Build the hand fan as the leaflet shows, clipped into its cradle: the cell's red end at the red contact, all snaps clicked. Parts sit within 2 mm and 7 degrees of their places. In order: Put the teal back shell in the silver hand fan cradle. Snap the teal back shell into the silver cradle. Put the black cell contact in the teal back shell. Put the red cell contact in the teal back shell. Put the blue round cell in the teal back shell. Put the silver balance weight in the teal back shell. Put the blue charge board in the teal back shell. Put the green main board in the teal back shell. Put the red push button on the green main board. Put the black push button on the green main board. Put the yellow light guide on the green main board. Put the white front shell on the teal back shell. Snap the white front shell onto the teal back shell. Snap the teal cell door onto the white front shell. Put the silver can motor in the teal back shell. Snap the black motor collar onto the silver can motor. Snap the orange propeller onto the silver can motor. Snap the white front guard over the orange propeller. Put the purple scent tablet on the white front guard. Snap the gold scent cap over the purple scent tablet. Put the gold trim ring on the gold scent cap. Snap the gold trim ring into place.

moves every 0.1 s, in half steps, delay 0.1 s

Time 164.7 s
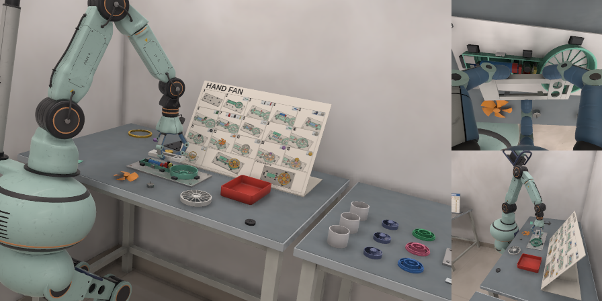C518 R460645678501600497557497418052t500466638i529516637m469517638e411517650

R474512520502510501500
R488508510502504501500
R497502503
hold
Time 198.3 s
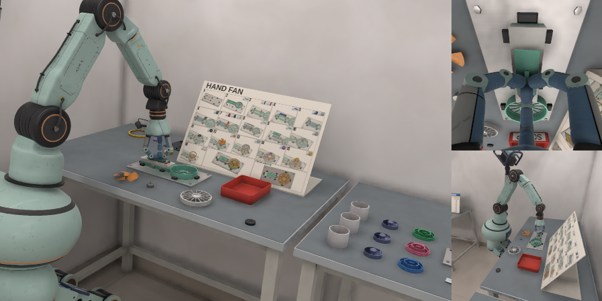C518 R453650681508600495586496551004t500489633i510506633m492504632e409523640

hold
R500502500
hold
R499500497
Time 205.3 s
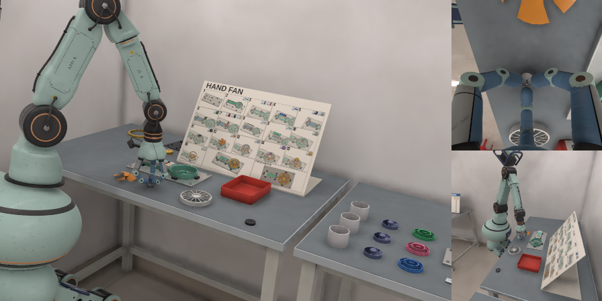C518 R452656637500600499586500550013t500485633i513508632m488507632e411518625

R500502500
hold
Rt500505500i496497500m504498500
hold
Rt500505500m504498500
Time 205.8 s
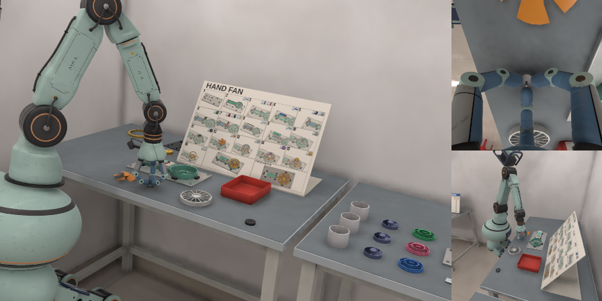C518 R452657637500600500586500550012t500486633i512507632m488507632e411518625

Rt500505500i496498500m504498500
Rt500505500i496498500m504498500
Rt500505500i496498500m504497500
Rt500501500i499500500m500499500
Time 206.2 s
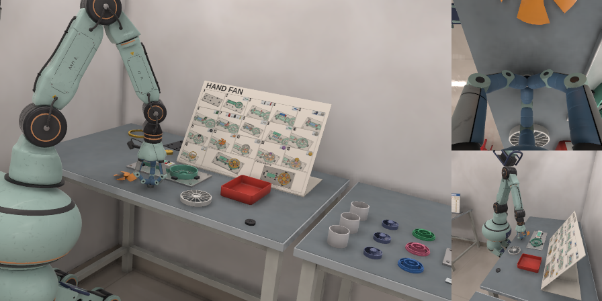C518 R452657637500600500586500550001t500493633i508504633m493505633e411518625

Rt500502498i497498497m503498497
Rt500503496i495497495m505497495
hold
Rt500504497i495497497m506497496
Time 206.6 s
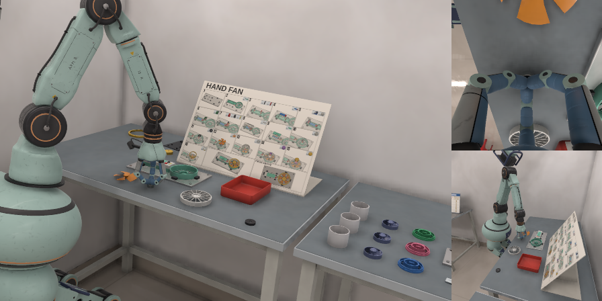C518 R452657637500600500586500550000t500493633i507504632m493504633e411518625

R500496500t500504498i497498499m505497497
R500492500t500503499i498499500m504498498
R500486500t500503498i498499499
R500482500m505497497
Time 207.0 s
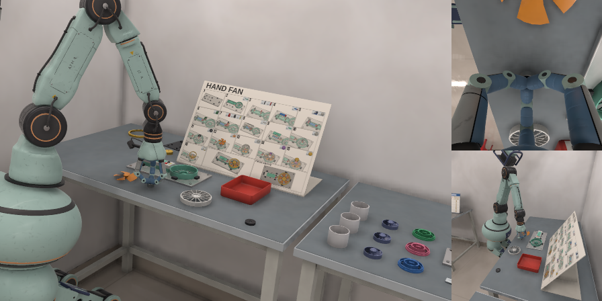C518 R452656637500600500586500550000t500493633i506504632m493504633e411518625

R500480500
R500484500
R500488500
R500492500
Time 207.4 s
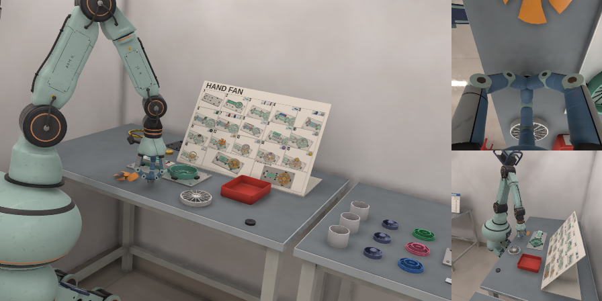C518 R452652637500600500586500550000t500493633i507504633m493504633e407516624

hold
hold
hold
R512490513
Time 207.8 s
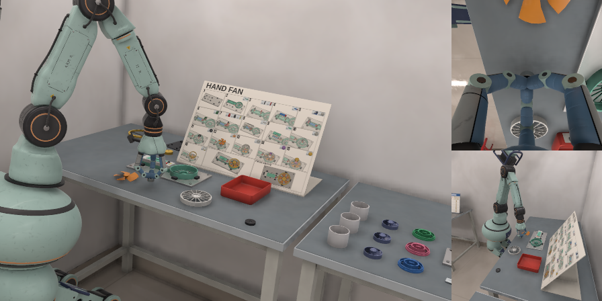C518 R452651637500600500586500550000t500493633i507504633m493504633e407515623

R526480528
R540480548
R555486565
R566494577
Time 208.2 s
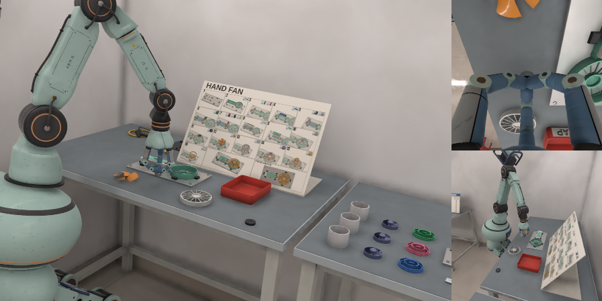C518 R459648645500600499586500550000t500493633i507504633m493504633e408516624

R570500583
R566506577502500501500t500504497i497499498m505497496
R555512565m505496496
R539518546i496498497m506496495
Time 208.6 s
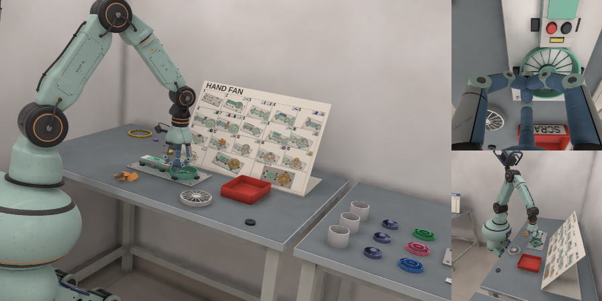C518 R473648661499600499586501550000t500493633i506504633m493504633e417523632

R524520528m506496496
R510512512i497499498m505497496
Rt500503498i498499499m504497497
hold
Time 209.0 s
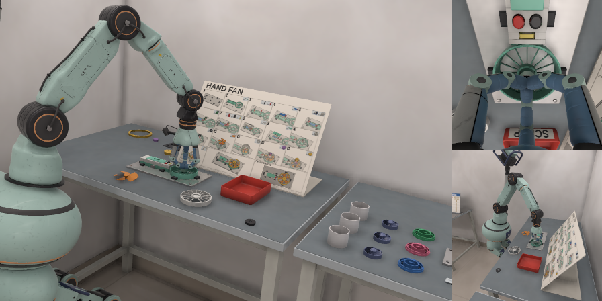C518 R478652667499600500586501550000t500493633i506504632m493504633e423528636

R500500500
hold
R500504500
R498508499
R500512500
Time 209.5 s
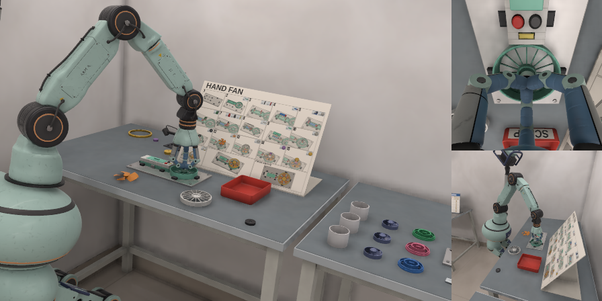C518 R478652667499600500586501550000t500493633i506504633m493504633e423529636

R500512500
R500510500
R500508500
hold
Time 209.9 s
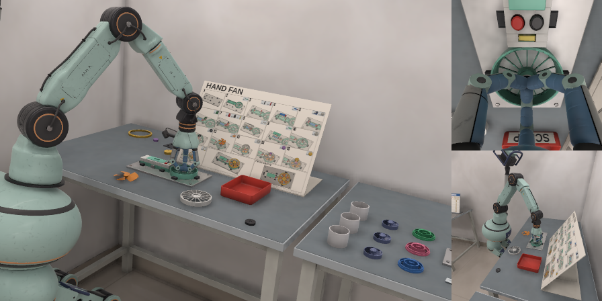C518 R478654667500600500586500550000t500493633i506504633m493504633e424530637

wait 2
Rt500502499i499499500m502498499
Rt500499500i499500500m501500500
Rt500498500i502501500m498501500
Rt500496500i504502500m496502500
Rt500493499i506504499m494504499
Ri505503500
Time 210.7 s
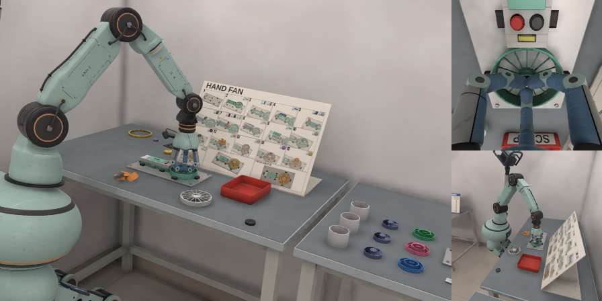C518 R478655667500600500586500550002t500491633i508505633m491505633e424530637

Rt500497500i503502500m497502500
Rm500500501
R500498500m501499500
R500496500
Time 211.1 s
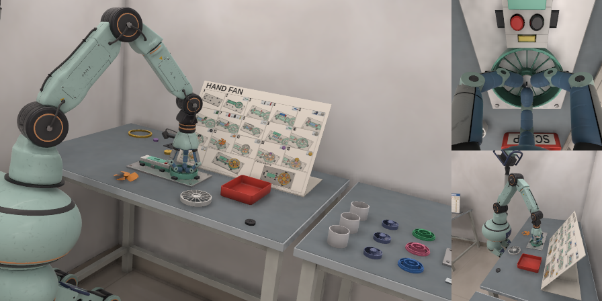C518 R478655667499600500586501550013t500486633i512507633m487508633e424530637

R500490500
R500484500
R500480500
R500476500
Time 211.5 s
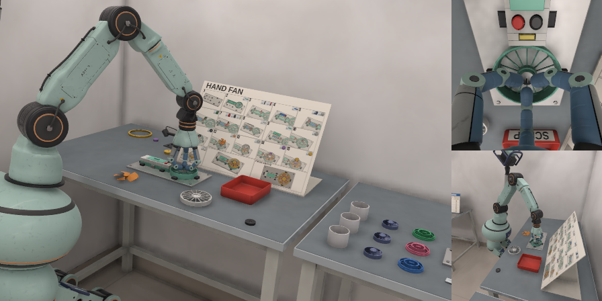C518 R478652667499600500586501550012t500486633i512507633m488507633e423529637

R500478500
hold
hold
hold
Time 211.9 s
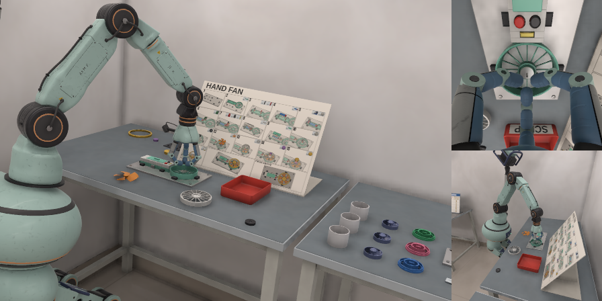C518 R478649666500600500586500550012t500486633i512507633m488507633e422527635

R510494484
R523486466t500494500i505503500m495503500
R537486443t500487500i511506500m489507500
R547492428
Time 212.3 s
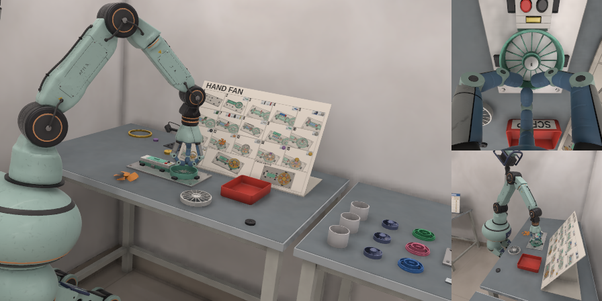C518 R481647662500600500586500550017t500483633i514508633m486508632e422527634

R556496416
R560498409498502499500
R561500407
R560502409498500499500
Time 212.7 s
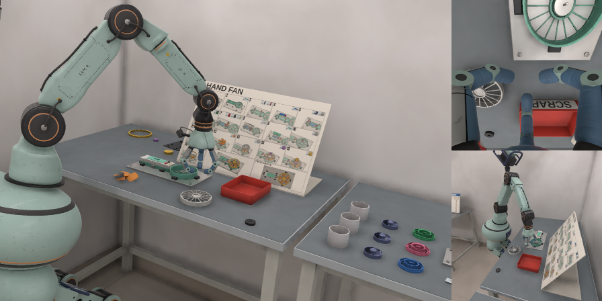C518 R493646643499600500587501550037t500473633i523513633m477514633e428527627

R563502408
R561504407
R559506407
R560506409
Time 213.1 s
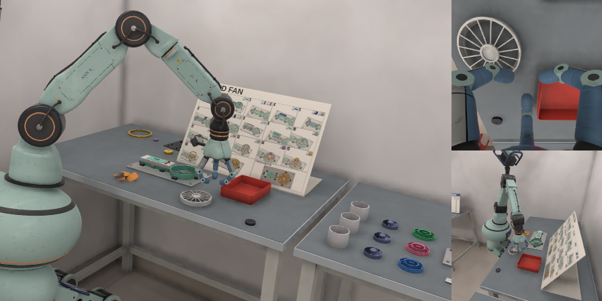C518 R506647623499600500587501550038t500473633i523513633m477514633e436531620

R563506408
R563508408
R562510405
R559512407
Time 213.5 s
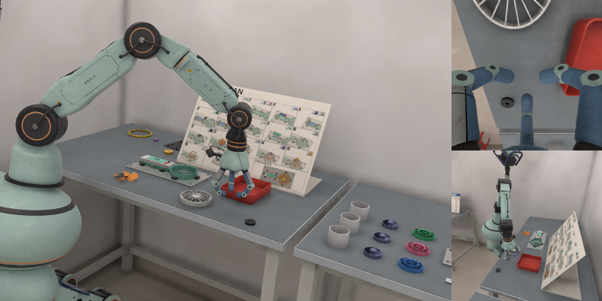C518 R519648603499600500587501550038t500473633i523513633m477514633e446538611

R553512419
R546514432
R535516449
R523516466
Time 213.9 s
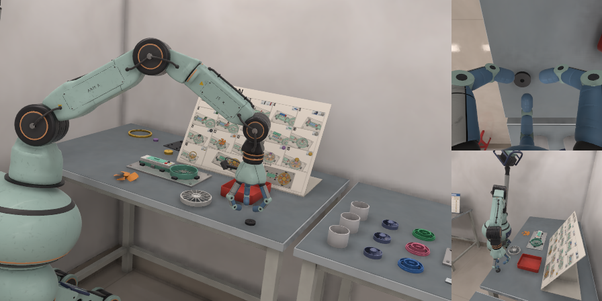C518 R530651586499600499587501550038t500473633i523513633m477514633e454547601

R511510483
hold
hold
hold
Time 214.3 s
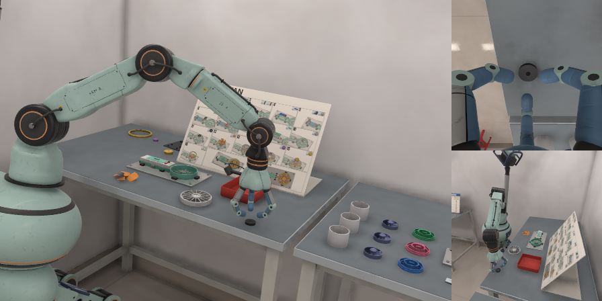C518 R532653582499600499587501550038t500473633i523513633m477514633e457551599

R501510503501500498500
R502520501
R502524501
R502522501
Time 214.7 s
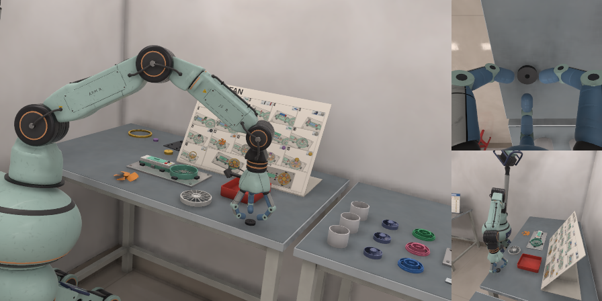C518 R533656583500600499587500550038t500473633i523513633m477514633e457551599

R500516500
R500512500
R500508500
R500504500
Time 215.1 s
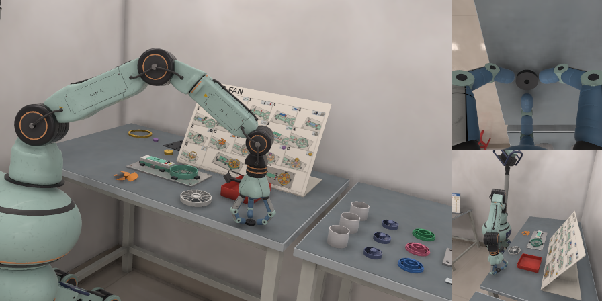C518 R533659583500600499587500550038t500473633i523513633m477514633e458553598

R500502500
Rt500507500i496498500m504497500
hold
Ri496498500m504497500
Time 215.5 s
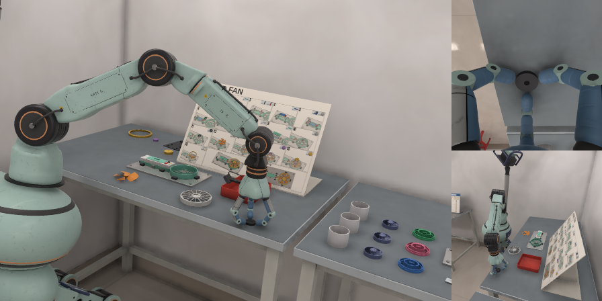C518 R533660583500600499587500550034t500476633i522513633m478513633e459554598

Rt500503500i496497500m504497500
Rt500500499i498499499m502499499
Ri497498498m502499498
Rt500502498i497498498m503499498
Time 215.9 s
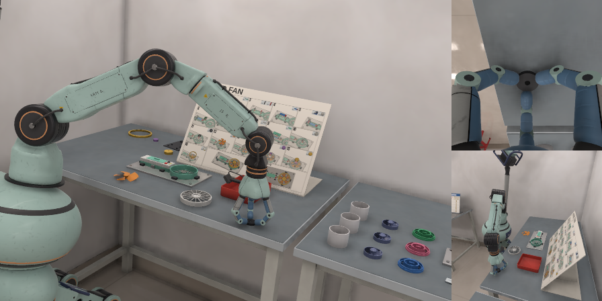C518 R533659583500600499587500550026t500479633i519511633m482510633e458554598

Rm502499499
hold
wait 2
R500498500
R500494500
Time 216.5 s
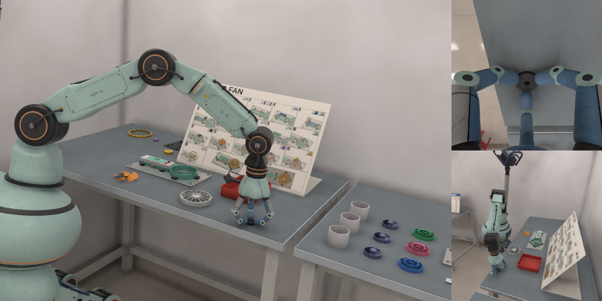C518 R533659583500600499587500550026t500479632i518511632m482510632e458554598

R500488500
R500484500
R500482500
R500482500
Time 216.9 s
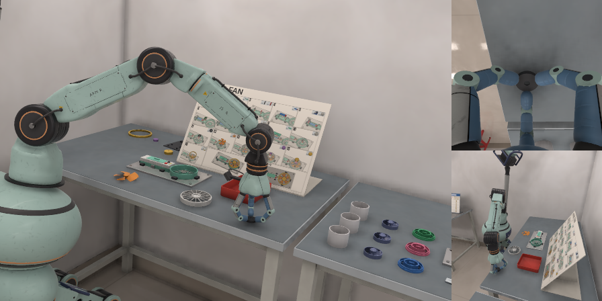C518 R533657583500600499587500550026t500479632i518511632m482510632e458553599

R500486500
R500490500
hold
hold
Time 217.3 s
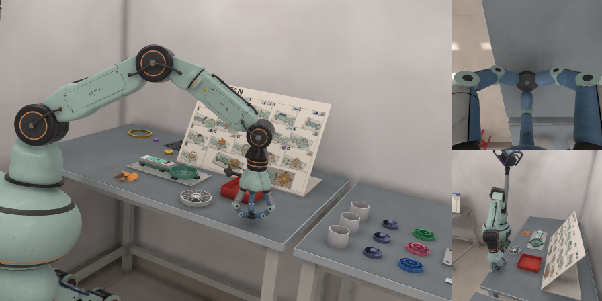C518 R533654583500600499587500550026t500479632i518511632m482510632e457551599

hold
R490492516
R477484534
R463482557
R453484570
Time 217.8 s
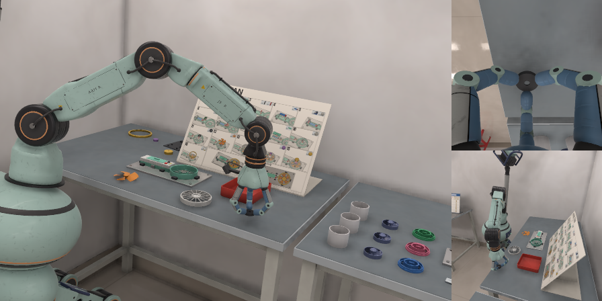C518 R531652586500600499587500550026t500479632i518511632m482510632e455548601

R447486583
R440488591
R437490592
R439492593i499497500m501498500
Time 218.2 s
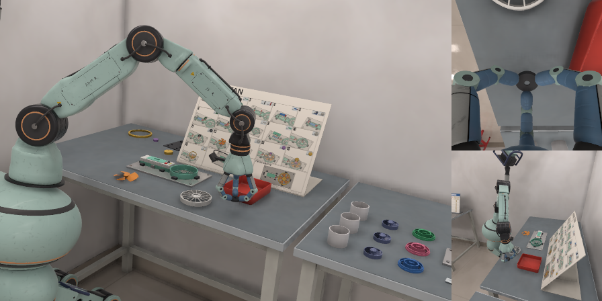C518 R519649603501600499587500550026t500479632i518511632m482510632e446538610

R439492593
R439494593
R439496593
R439496593
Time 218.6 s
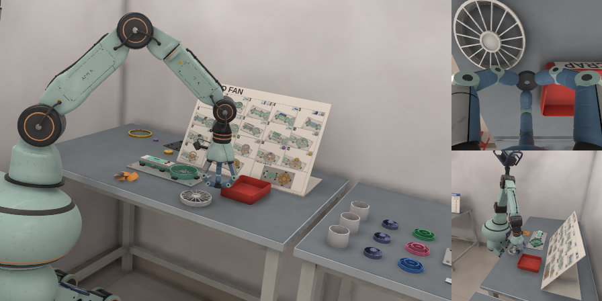C518 R506648624501600499587500550025t500479632i519510633m482510633e437531620

R439496593
R436498594
R440500591500500500500
R440502591
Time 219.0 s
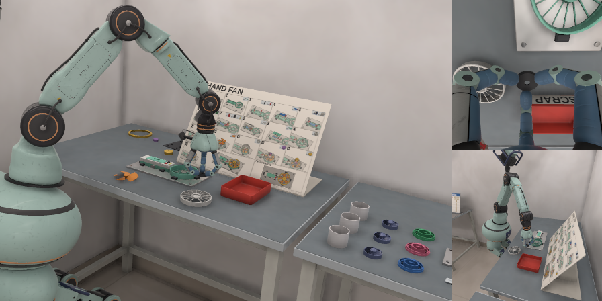C518 R493647644501600499587500550025t500479632i519510633m482510633e428528627

R445504582i498499498m502498499
R451508572
R464510553
R479510535
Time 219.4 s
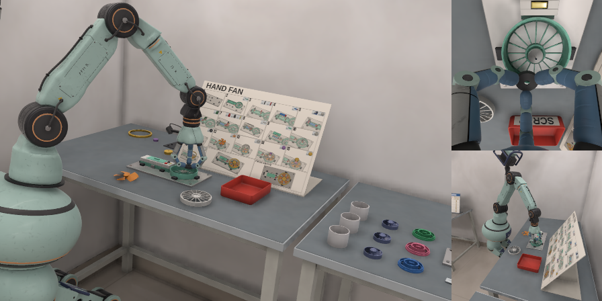C518 R481648662501600499587500550025t500479632i519510632m481509633e422527634

R489508517
hold
hold
hold
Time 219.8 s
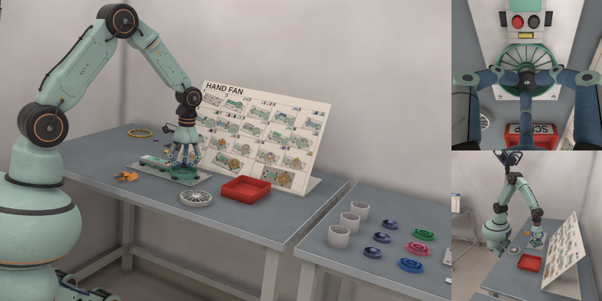C518 R478650667501600499587500550025t500479632i519510632m481509633e422527636

R500504500
R501510498
R501516498
R500516500
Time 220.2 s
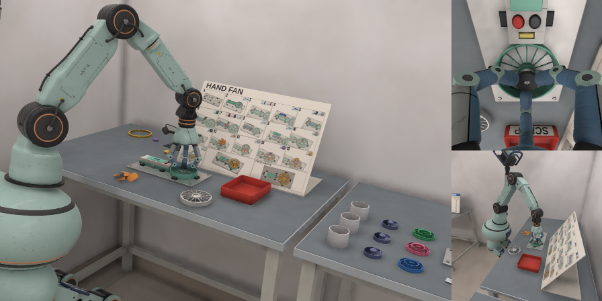C518 R478651666501600499587500550025t500479632i519510632m481509633e422528636

R499514502
R500512500
R500510500
R500508500
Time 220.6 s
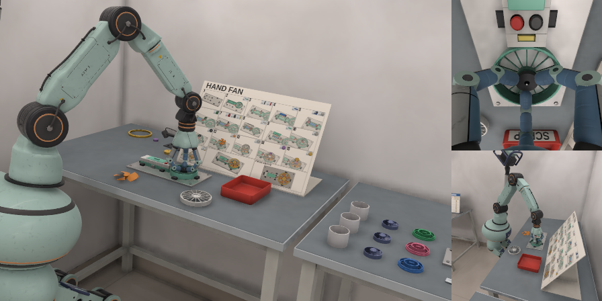C518 R478654666501600499587500550025t500479632i519510632m481509633e423529637

hold
Rt500501500m503499498
hold
hold
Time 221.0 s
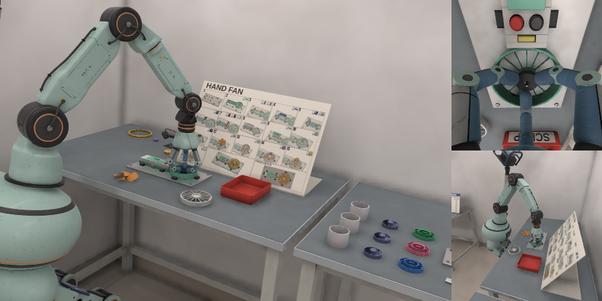C518 R478655667501600499587500550025t500479633i519510632m481509632e424529637

Rt500504498i495497498m506497497
Rt500508496i491494495m510494494
Rt500510494i487492492m513493491
hold
R500504500
R500508500
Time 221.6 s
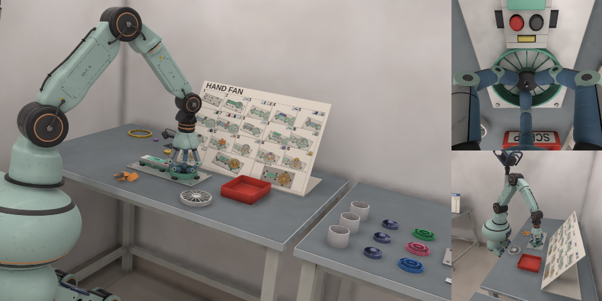C518 R478655667501600499587500550025t500479633i519510632m481509632e424529637

R500512500
R500516500
R500518500
R500522500i486493492m514494492
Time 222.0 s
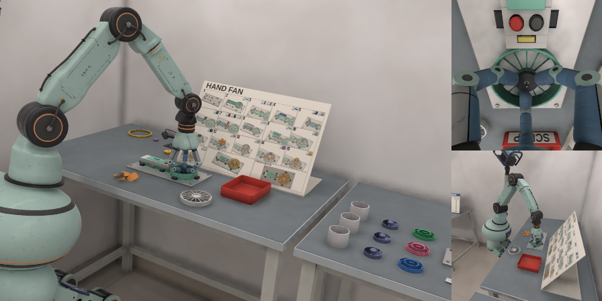C518 R478655667501600499587499550026t500479632i519509632m481509631e424530637

R500522500
R500522500
R500524500
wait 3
R500516500
R500510500
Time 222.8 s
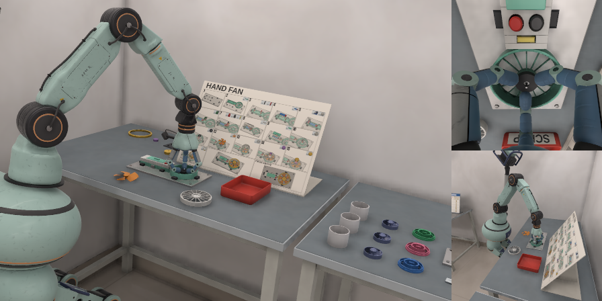C518 R478655667501600499587499550026t500479632i519510631m481509631e424530638

R500506500
R500502500t500508496i490495495m511495495
R500502500t500503498i496498498m504498498
Rt500499500i501500500m499500500
Rt500497500i502501500m498501500
hold
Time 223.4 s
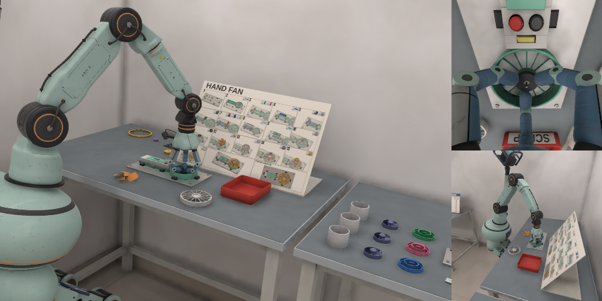C518 R478655667501600499587500550026t500479632i518510631m481509632e424530637

Rt500498500
hold
R498496499t500498500
R498490499
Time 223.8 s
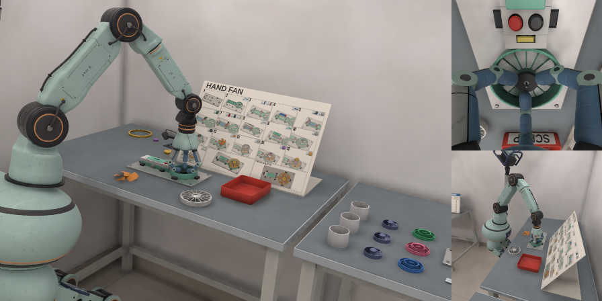C518 R478655667501600499587500550029t500478632i520510631m479510632e424530637

R500484500t500498500
R500480500i501501500m500501500
R500474500t500499501i501501501m500502501
R500474500t500500501
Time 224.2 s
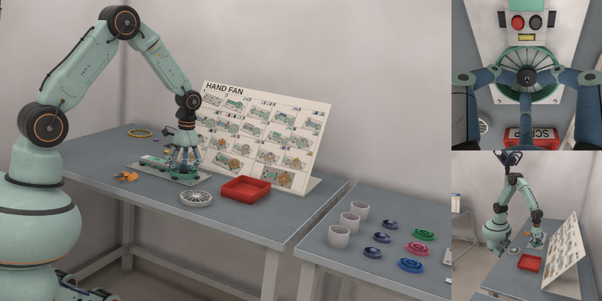C518 R477652667501600499587500550031t500476632i521511631m479510632e423528636

R502484501
hold
Ri500501500
hold
